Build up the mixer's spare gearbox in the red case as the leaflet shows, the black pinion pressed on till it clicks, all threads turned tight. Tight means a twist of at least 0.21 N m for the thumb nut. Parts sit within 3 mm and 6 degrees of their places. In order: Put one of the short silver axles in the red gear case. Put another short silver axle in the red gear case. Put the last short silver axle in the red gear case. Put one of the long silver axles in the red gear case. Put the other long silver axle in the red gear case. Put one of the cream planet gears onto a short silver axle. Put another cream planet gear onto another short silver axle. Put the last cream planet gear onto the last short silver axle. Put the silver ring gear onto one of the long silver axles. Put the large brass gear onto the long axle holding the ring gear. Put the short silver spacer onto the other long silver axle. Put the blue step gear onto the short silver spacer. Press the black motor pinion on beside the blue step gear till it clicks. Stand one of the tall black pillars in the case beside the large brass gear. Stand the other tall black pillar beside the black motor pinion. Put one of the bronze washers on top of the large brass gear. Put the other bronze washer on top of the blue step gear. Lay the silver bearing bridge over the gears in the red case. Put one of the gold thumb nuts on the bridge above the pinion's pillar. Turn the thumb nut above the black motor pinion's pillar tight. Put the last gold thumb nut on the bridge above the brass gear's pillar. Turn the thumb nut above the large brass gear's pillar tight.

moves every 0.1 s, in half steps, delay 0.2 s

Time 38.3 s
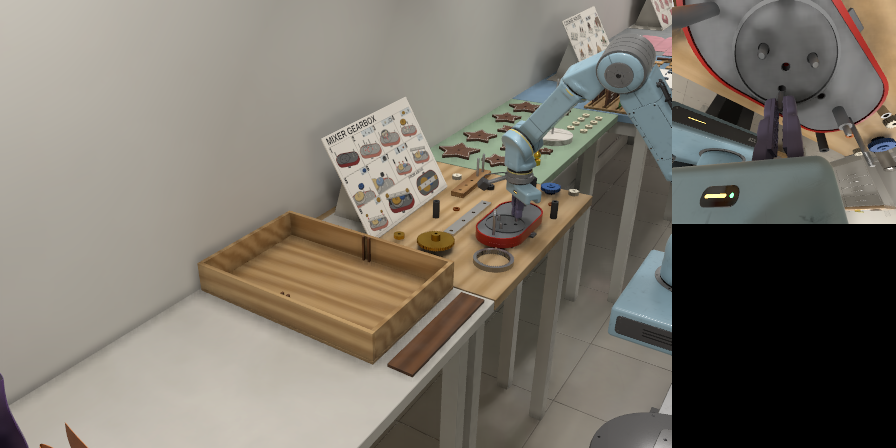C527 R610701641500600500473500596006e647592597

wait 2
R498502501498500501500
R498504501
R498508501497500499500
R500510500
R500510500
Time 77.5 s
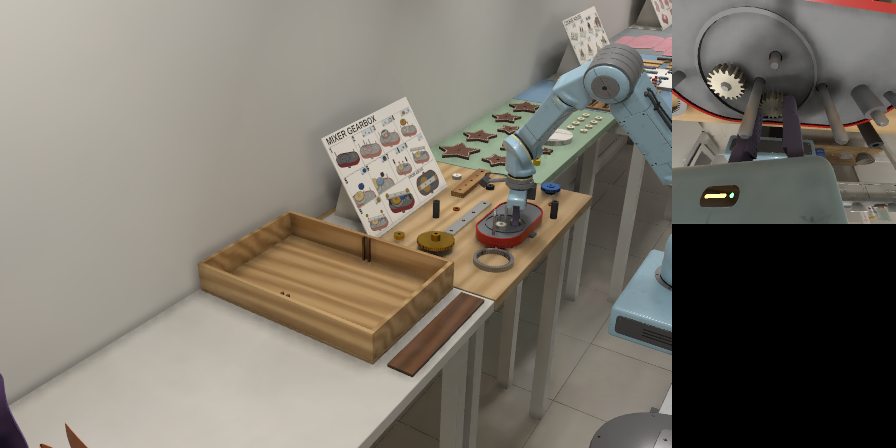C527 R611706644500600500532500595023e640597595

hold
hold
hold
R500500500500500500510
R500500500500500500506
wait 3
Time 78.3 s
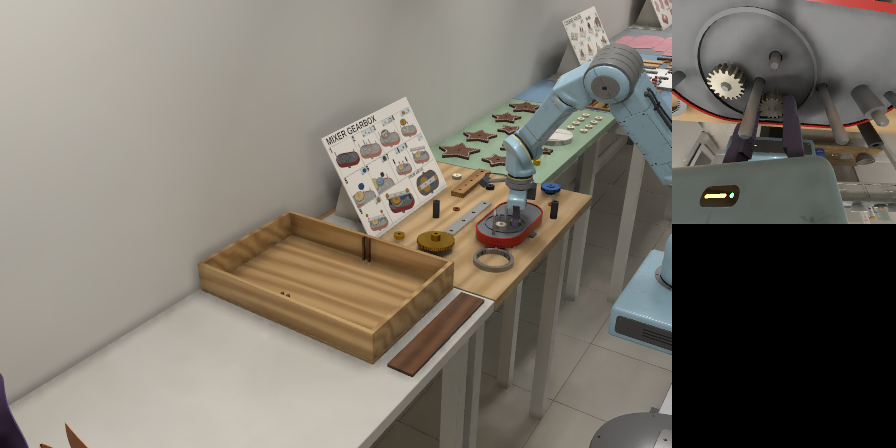C527 R611706644500600500532500595030e640597595

hold
hold
hold
R501500502
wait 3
R501500502
R502498503
R501484502
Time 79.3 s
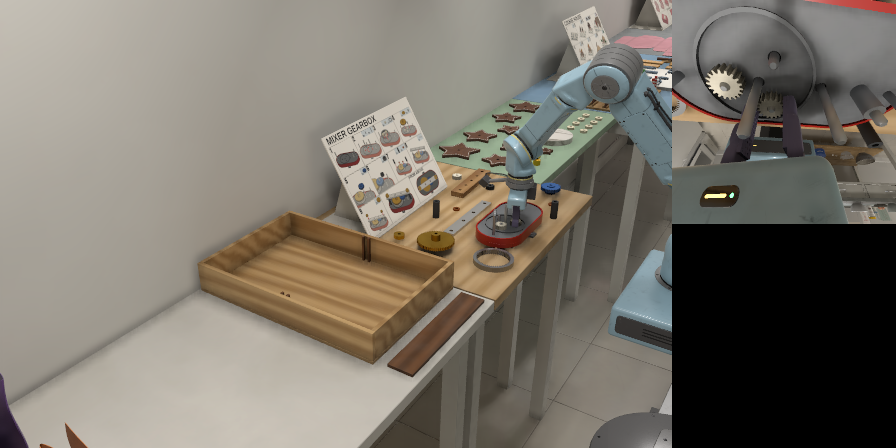C527 R611706644500600500532500595030e640597595

R500466500500500500504
R498442504502498503500
R495426515501496506500
R491434533502496508500
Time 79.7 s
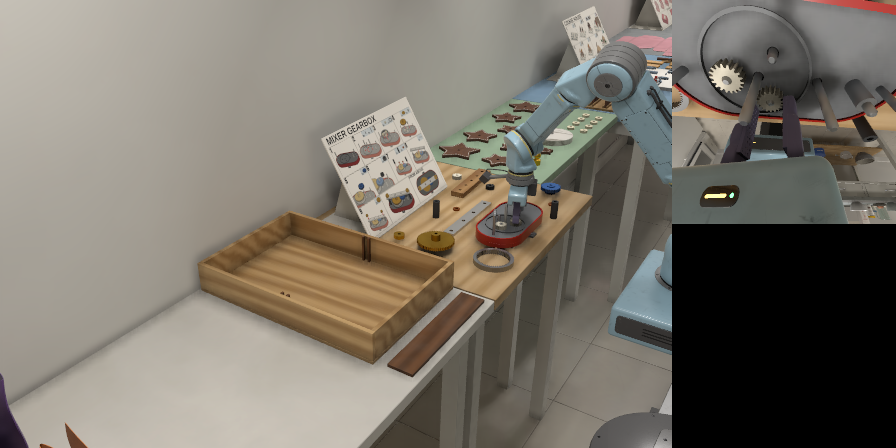C527 R611701644499600500531500595033e645593593

R488452555502496508500
R482476577502496508500
R476494595503496510500
R474502603504496511500
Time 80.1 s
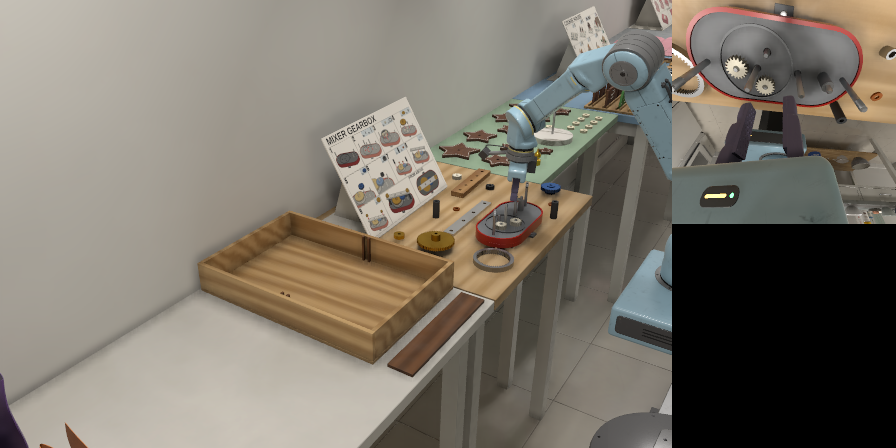C527 R609688653493600501528501596034e649591598

R474500603504496511500
R475500605504494511500
R475502605503494512500
R475500605503496512500
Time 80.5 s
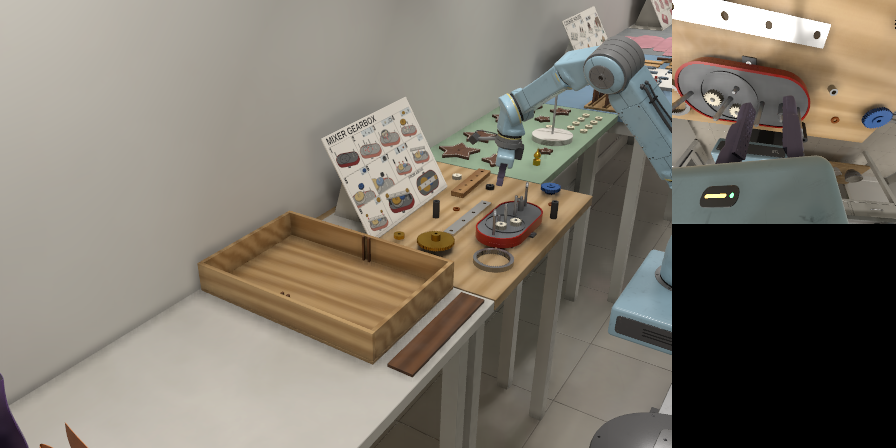C527 R603687676485599504525500597034e643598613

R474500607504496511500
R473500606504494511500
R474500603503494512500
R476500602503496512500
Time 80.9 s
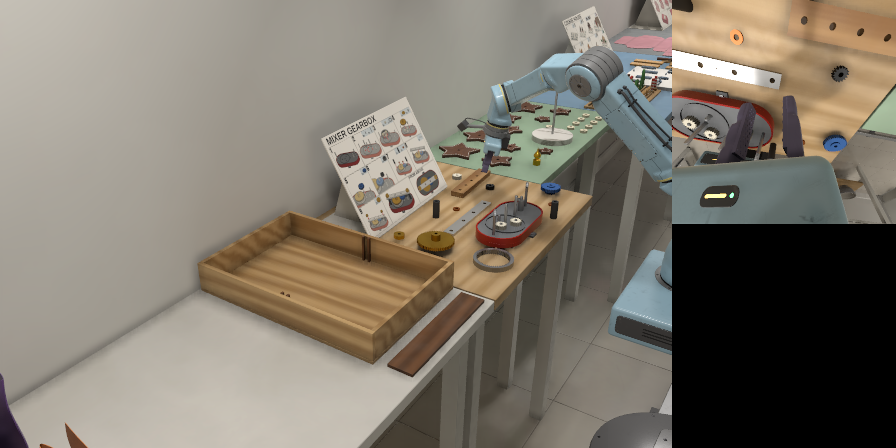C527 R597687699477597505521500598034e641609630

R475502605503496512500
R476502595503496510500
R479502586503496510500
R480516577502496511500
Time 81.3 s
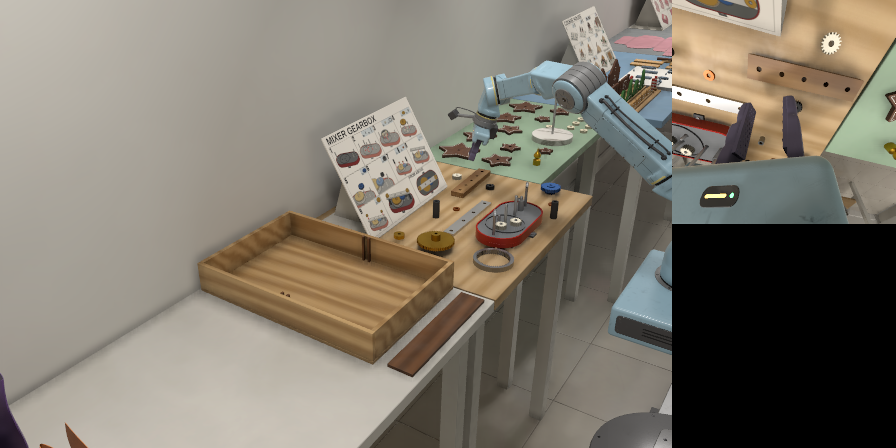C527 R592687721469595505518500598034e641624648

R481542567502496511500
R485566550503494510500
R489580529503494510500
R494572513502496511500
